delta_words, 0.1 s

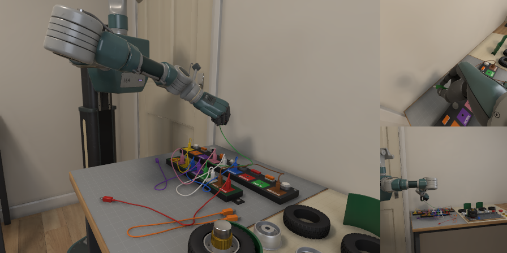R 116 161 828, 30 77 56, 88 0 -48, 0, tips 16 37 124, 16 58 126, 7 44 65, -10 42 58, -22 41 52. Base. Camera 293, 1 21 98, 100 -3 0

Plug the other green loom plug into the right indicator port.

R left 3 down 1 near 10 tipnear 1 cw 9 tipleft 1t501507498i501494498m500500500r500500501l500500500 B500500500
